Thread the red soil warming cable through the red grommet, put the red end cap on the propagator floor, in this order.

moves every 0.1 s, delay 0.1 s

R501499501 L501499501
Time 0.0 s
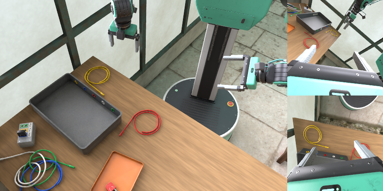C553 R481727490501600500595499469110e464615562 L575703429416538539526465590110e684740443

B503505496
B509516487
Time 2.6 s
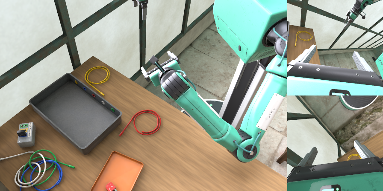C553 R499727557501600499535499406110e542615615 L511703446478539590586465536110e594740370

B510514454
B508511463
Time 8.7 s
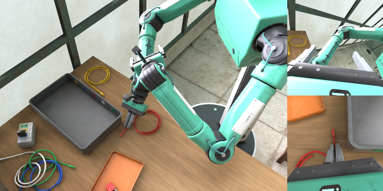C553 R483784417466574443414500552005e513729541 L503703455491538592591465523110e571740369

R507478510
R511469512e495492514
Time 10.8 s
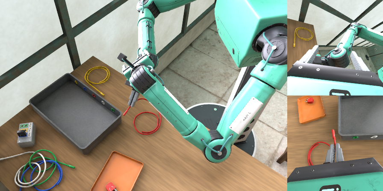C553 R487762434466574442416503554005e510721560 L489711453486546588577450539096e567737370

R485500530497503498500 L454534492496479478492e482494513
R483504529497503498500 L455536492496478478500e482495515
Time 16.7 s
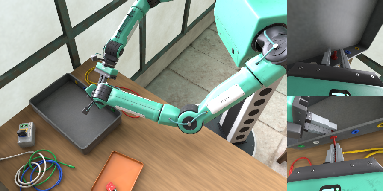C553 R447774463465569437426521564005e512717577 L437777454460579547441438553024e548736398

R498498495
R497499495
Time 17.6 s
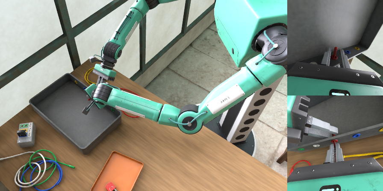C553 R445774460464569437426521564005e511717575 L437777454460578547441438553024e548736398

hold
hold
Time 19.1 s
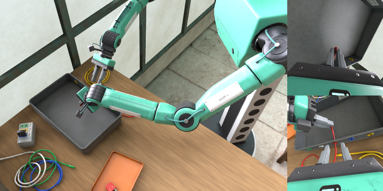C553 R444759466464569437426521564033e510709581 L427773441454582535436442551008e543730398

R480461508 L478479460489486502500
R488475504 L482477458489484500500
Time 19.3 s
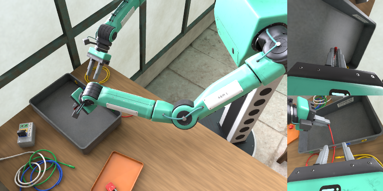C553 R439750467464569437426521564041e508704582 L422769433450583523432445549008e541725397

R497490501 L486476456488482498500
L489475455488480496500e480463504
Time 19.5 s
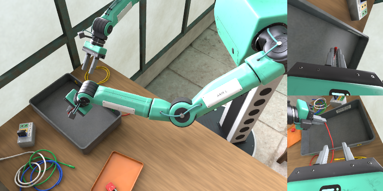C553 R436745469464569437427521564041e507701582 L417765424448584511427449545008e538720397

L491475455489480496500e479458505
L492475456489480496500e479455512
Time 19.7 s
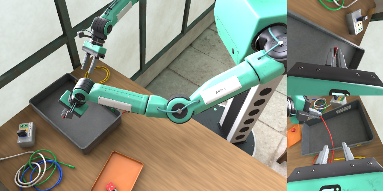C553 R436744469464569437426521564041e507701582 L415760415449586496420454538008e534714397

L497480462491480495500e481458522
L511496483500479494500e489478517
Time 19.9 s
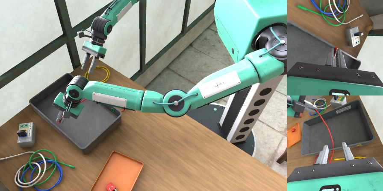C553 R436744469464569437426521564041e507702582 L412754403454586479412460527008e529701400

L526515506511478494500
L534529520517478494500
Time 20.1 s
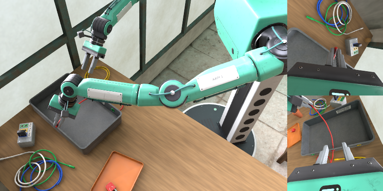C553 R436744469464569437426521564041e507701582 L413753400460588474408463516008e528699401

L535531523518478494500
L533532523517480495500
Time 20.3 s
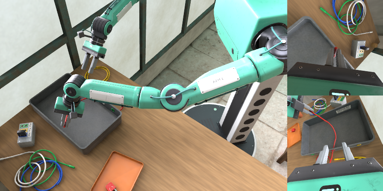C553 R436744469464569437426521564041e507702582 L420759404468592478406466497008e530704399

L528533523516483496500
R501499500 L522533520514486498500
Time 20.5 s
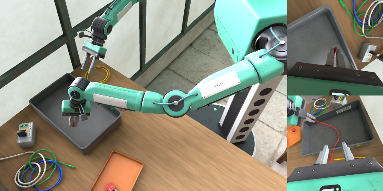C553 R436744469464569437426521564041e507702582 L426766409474595485407471478008e533709397

L517531517512489499500
L512526512508492500500
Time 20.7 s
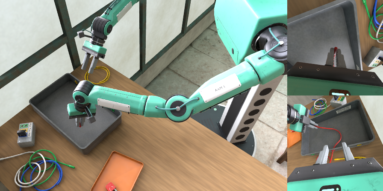C553 R436744469464569437426521564041e507702582 L431773413477597492409476466008e535715396

L508518507505496500500
L504509504
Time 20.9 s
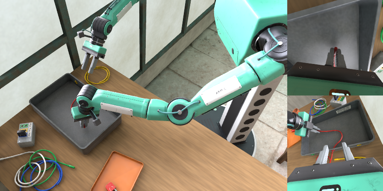C553 R436744469464569437426521564041e507702582 L433779416478597497412478458008e537719396

L502502501
L502499500500500500500
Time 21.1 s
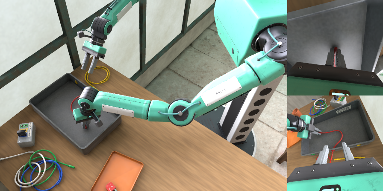C553 R436744469464569437426521564041e507702582 L434782417478597499412479457008e538720396

hold
L502499500500500500514
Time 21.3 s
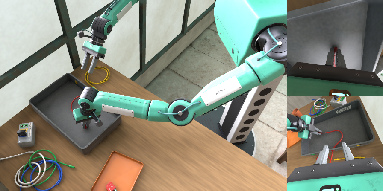C553 R436744469464569437426521564041e507702582 L434782417478598499412479457008e538720397

hold
hold
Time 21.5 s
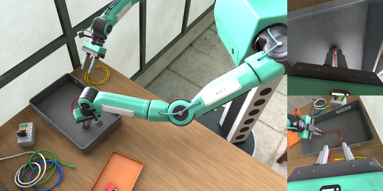C553 R436744469464569437426521564041e507702582 L434782417478597499412479457021e538720397

hold
L502497500
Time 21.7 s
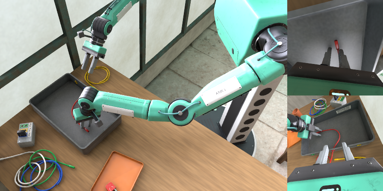C553 R436744469464569437426521564041e507702582 L434782417478598498412479457021e538720397

L502487500
L501474500499500501506
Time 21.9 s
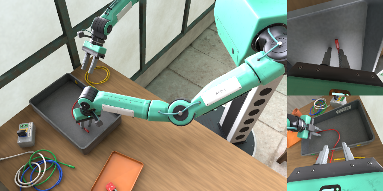C553 R436744469464569437426521564041e507702582 L434781417478598499412480457022e538720396

L502464503495502501500
L503460507490505500511
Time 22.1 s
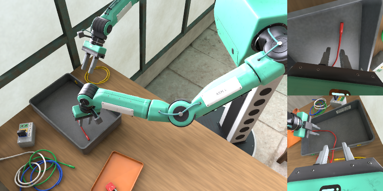C553 R436744469464569437426521564041e507702582 L434775417477597497412478458028e538719395

L504456511483509500500
L503452515477511500511
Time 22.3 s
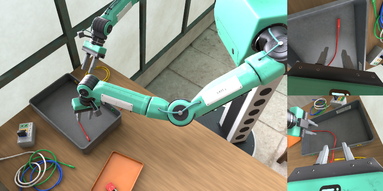C553 R436744469464569437426521564041e507702582 L435767419477597490410475464039e537716394

L503451517474512500500e483468513
L503453516475511500500e483464512
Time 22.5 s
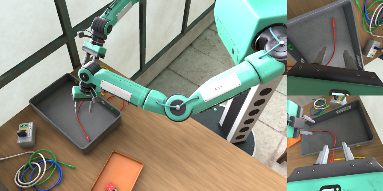C553 R436744469464569437426521564041e507702582 L435756422475593475408469477050e534712395

L503470510484507500500e488474509
L502489502e495490506
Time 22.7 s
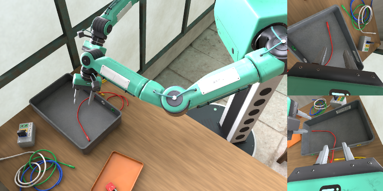C553 R436744469464569437426521564041e507701582 L435747426472588461407465490050e531704396

L502499498
hold
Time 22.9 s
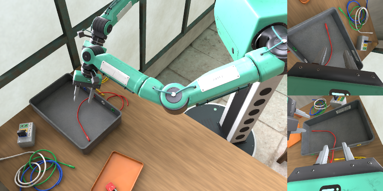C553 R436744469464569437426521564041e507701582 L435746426472587459407465491050e530702397

hold
hold
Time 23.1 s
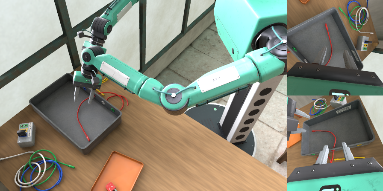C553 R436744469464569437426521564041e507701582 L436746426472587460407465491050e530702397

hold
hold
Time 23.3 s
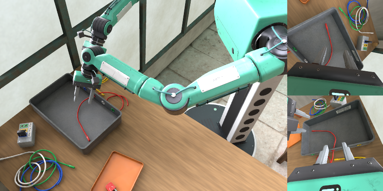C553 R436744469464569437426521564041e507701582 L436746426472587460407465491050e530702397

hold
hold
